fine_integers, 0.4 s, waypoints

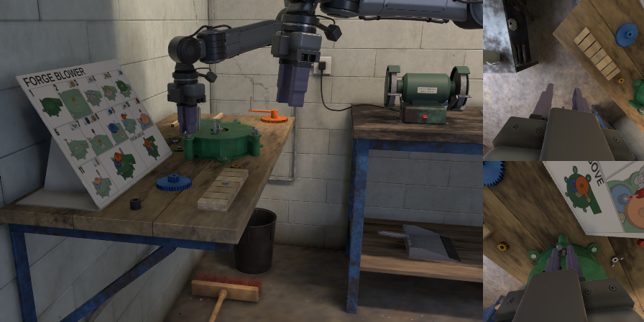R 382 -163 934, 0 0 -100, 60 -80 0, 15. L 260 242 1072, 12 1 -99, 9 -100 0, 39. Base. Camera 621 1071 1217, -29 -91 -29, -95 30 0
38234,-16337,93431,-29827,-9856,58,1523,26007,24236,107176,-31262,-1356,-1910,3909,0,0,0

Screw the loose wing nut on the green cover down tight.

38263,-16367,93432,-29924,-9566,38,3210,26025,24232,107171,-31226,-1312,-2014,3909,1,6,1
